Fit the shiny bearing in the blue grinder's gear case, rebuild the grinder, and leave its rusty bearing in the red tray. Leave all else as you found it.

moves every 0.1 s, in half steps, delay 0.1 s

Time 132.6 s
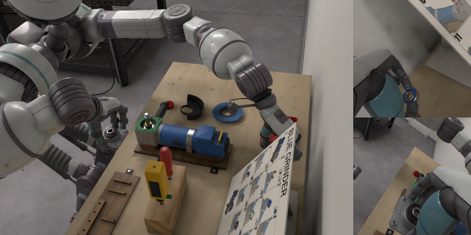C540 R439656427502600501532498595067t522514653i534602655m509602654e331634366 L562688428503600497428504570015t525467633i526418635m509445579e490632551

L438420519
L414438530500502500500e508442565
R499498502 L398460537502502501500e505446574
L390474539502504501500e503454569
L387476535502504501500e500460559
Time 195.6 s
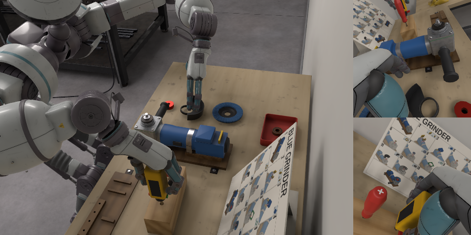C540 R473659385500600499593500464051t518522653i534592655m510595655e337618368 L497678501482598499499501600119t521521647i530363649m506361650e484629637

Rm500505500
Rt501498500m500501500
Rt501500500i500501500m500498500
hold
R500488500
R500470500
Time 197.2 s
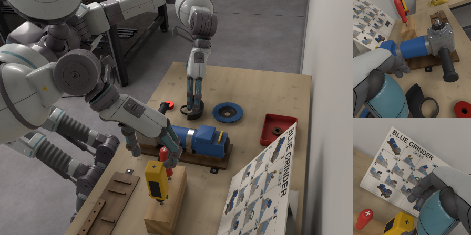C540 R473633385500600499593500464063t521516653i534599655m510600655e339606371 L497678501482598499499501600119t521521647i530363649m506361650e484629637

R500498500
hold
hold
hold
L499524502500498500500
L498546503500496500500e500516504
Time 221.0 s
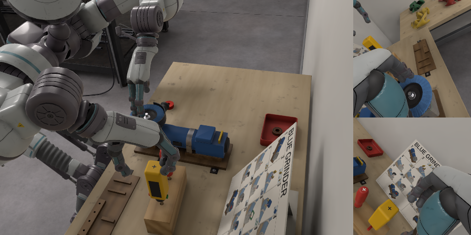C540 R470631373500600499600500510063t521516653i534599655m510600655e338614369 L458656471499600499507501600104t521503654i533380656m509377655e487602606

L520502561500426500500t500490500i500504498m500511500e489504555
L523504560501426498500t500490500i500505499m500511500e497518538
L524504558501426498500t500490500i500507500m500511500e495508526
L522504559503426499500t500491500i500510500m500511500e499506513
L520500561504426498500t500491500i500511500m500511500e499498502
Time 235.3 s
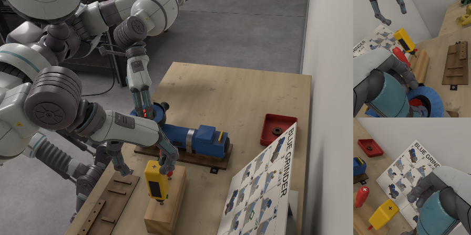C540 R470630373500600499600500509063t521516653i534599655m510600655e338614369 L460659458506598481469520593042t530475653i534413654m509412654e492614600

L541510474501480498500t489495500
L528508463499480497500t493490499e502492461
L510504459499480497500t499487499e499484450
L493502460498478499500t505487499e497484441
L477502469498478499500t508489500e495480442
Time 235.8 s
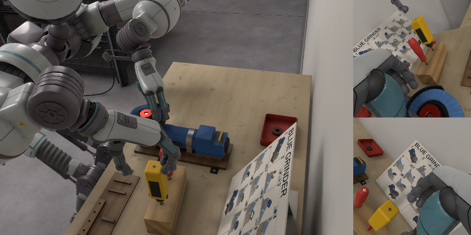C540 R471631373500600499600500510063t521516653i534599655m510600655e338613369 L469660453509598484452519586045t512478653i534413654m509412654e492612593

L467502481499478497500t511495500e494480446
L463500498501478498500t510500501e491478454
L465500513500478500500t508504501e490478467
L474502526500478500500t505507502
L485502535501478498500t502508502
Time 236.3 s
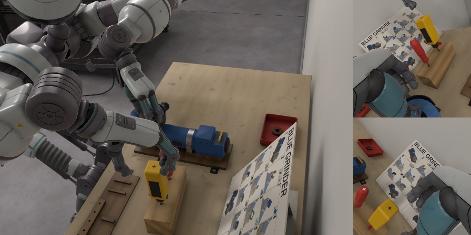C540 R470631373500600499600500509063t521516653i534599655m510600655e338614369 L462659449512598485436519574031t524464652i534413654m509412654e491607581

L498502539503480499500t499510502
L508504539505482503500t496510501
L507506530516488515500t493509501
L498506518524496525500t491506500e499496497
L497502505517500518500t493503500e497494491
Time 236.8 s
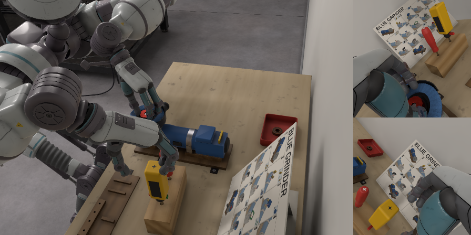C540 R470630373500600499600500509063t521516653i534599655m510600655e338614369 L460660459510599491423513563041t527474654i534413654m509412654e490604582

L498500499507502507500t496502500
Lt498499500
Lt500498499
L500500500t501496499i500501500m500502500
L500502500i499499500m499500500
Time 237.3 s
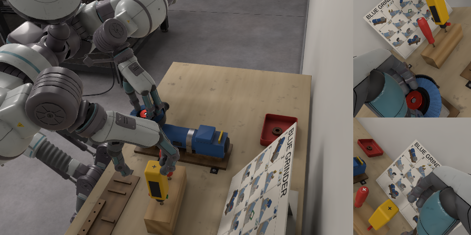C540 R470631373500600499600500509063t521516653i534599655m510600655e338614369 L459660460501600499423501564043t520475654i534413654m509412654e490604582

L500506500t502489499i499504500m500504499
L500510500t501499500i500501500m500501500
L500512500t500497500i500504500m500504500
L500510500t500497500i500502500m500502500
L500510500t502479495i499510498m500510497
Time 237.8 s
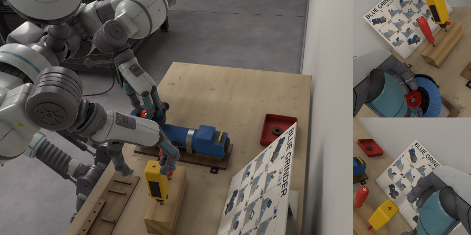C540 R470631373500600499600500509063t521516653i534599655m510600655e338614369 L459661460501600499423502564034t522469652i534415654m509414654e490604581

Lt504463487i498517495m499517493
L500510500500506500500t505458483i497521493m499520492
L500510500500530500500t505458483i497522493m499521492e508520529
L500510500502556501500e513538546
L502512501501572503500t504463486i498519495m500519493e513542558
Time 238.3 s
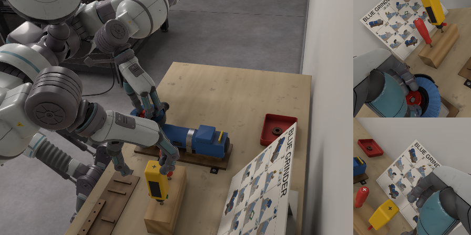C540 R470631373500600499600500510063t521516653i534599655m510600655e338614369 L459661460502600499429502571028t522465652i533417654m508416654e490606584

L503516499499580502500t504470489i498515496m500517494e512542560
Re500500500 L502520501499580502500e512556544
L503520499499578502500e515568524
L503522499499578502500t506473489i498512496m499517493e514572504
L504522498499578502500t506472489
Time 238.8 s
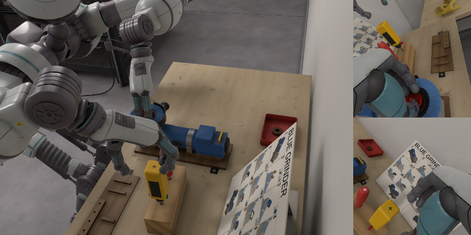C540 R470630373500600499600500510063t521516653i534599655m510600655e338614369 L459661460501600498492502600018t519458650i534423653m508417654e493617595

L502522497501578503500t506471488m500518493
L503522495501578503500t506470487i498513495
L503522495499582502500e506568442
L502522494500592500500t506468486m499518492e502560423
L502522494500598500500e497548405
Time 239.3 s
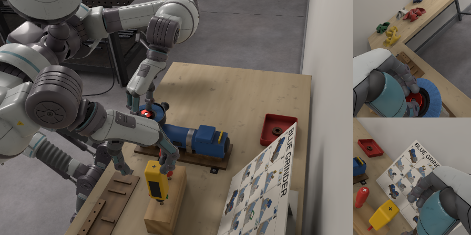C540 R470630374500600499600500510063t521516653i534599655m510600655e338614369 L460661461500600499560501580018t520458651i534424653m509417654e496634587

L503522492501600503500t506466485i497514495m499519492e492524402
L501522491501600503500e485512393
L500522493502606501500e478512386
L500522493502612501500e471510382
L499524494502602501500e472490406
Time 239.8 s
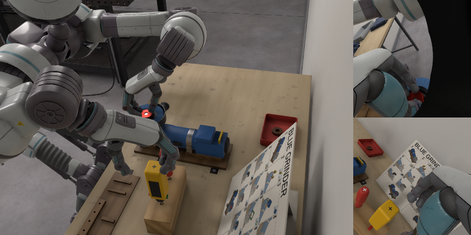C540 R470630373500600499600500509063t521516653i534599655m510600655e338614369 L460661460500600499600500500018t529459651i533422653m508419653e493638561

L500524496502588501500e475454432
L504524498502580501500t490466485e473402454
Re500498500 L506524499501576498500e466370468
L508524503499574497500e458368473
L512524503498554499500t482470487m500509495e468412484
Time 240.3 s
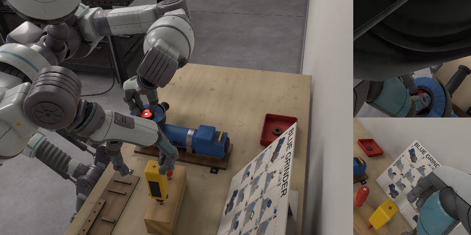C540 R469630373500600499600500509063t521516653i534599655m510600655e338613369 L458661459498600502571502429010t547455649i530422652m508427651e485618543

Lt487473489i500515496m500505497e486464496
L503514495497510498500t491480492i500511497m500497501
L499504494t491500500i501501500m501487505e496486500
L498498496t488521505i502492502m501479507e495482504
L498496496t487528506i502489502m501480506e496486502
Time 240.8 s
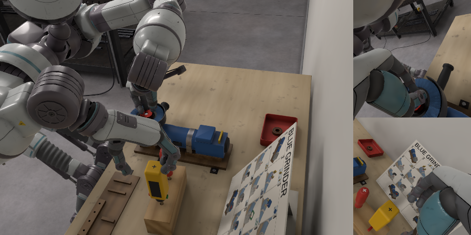C540 R470630374500600499600500510063t521516653i534599655m510600655e338614369 L460661460499600503553503415000t542446647i531423652m508431648e480605541

L499496497497482501500t487525505i502488502e503494514
L501500498497452501500t486520503i501495501m500494502
L503502502498426499500t491505501e531530548
L502500504500408500500t497500500
L502500504499398502500t501497500m500501500e531504589
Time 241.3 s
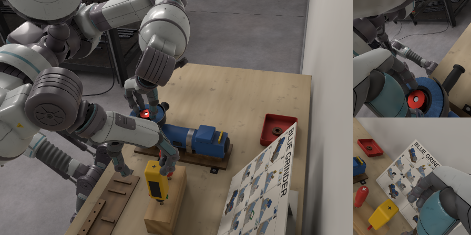C540 R470631373500600499600500509063t521516653i534599655m510600655e338614369 L460660459500600501576500435044t521476653i534411655m509411655e483605546

L501500503499390502500e524480608
L498498503499386502500e517470618
L500498504497384501500e505456625
L501498503497392501500
L501498503496410502500e504490598
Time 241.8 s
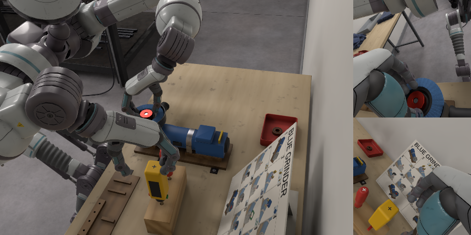C540 R470631373500600499600500510063t521516653i534599655m510600655e338614369 L460660460500600501595499531040t521473653i534412655m509412655e487599573

L499500502496438502500e511518569
L500500500496470502500
hold
hold
hold
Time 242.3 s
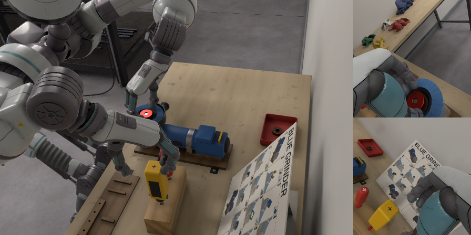C540 R470631373500600499600500510063t521516653i534599655m510600655e338614369 L460660460499600499570501571040t521473653i534412655m509412655e488598587

L499480502e503508502
L499460502e508520503
L497446505e510526506
L494440513t500501500i500499500m500498500e505514510
L486430529t500505500i500495500m500495500e494484525
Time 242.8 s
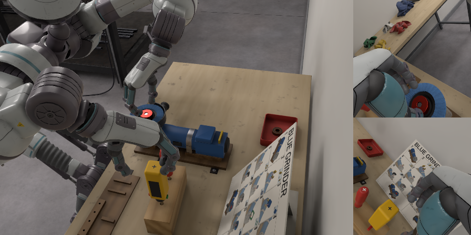C540 R470631373500600499600500510063t521516653i534599655m510600655e338614369 L460653460499600499570502571040t521473653i534412655m509412655e489601588

L476422544t500508500i500492500m500492500e493484533
L474418552t500511500i500489500m500490500e497496538
L478424550t500511500i500489500m500489500e495494537
L481436540t500512500i500489500m500488500e499502521
L483452530t500512500i500489500m500488500e502510511
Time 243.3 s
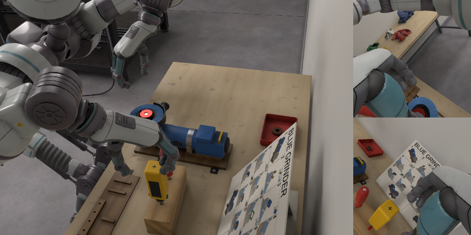C540 R470630373500600499600500510063t521516653i534599655m510600655e338614369 L454632472499600498570502571062t521483653i534400655m509401655e487599597

L492474516t500512500i500489500m500489500e502506508
Lt500511500i500489500m500489500e500500500
Lt500508500i500492500
hold
hold
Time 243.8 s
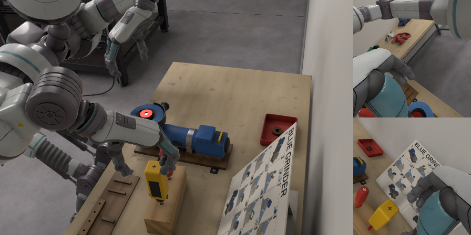C540 R470631373500600499600500509063t521516653i534599655m510600655e338614369 L452625476499600499570502571096t521500653i534384655m509384655e488600599

hold
hold
hold
hold
hold
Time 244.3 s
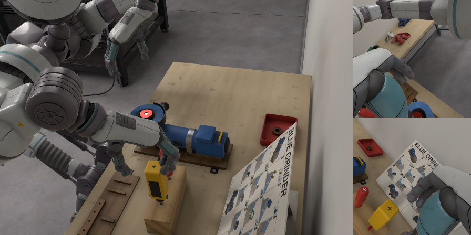C540 R470631373500600499600500509063t521516653i534599655m510600655e338614369 L452625476499600499570502571099t521502653i534382655m509382655e488600599

hold
hold
hold
hold
hold
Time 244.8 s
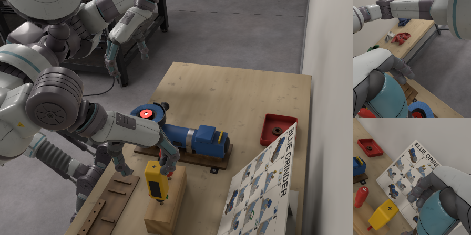C540 R470631373500600499600500509063t521516653i534599655m510600655e338614369 L452625476499600499570502571099t521502653i534382655m509382655e488600599

done
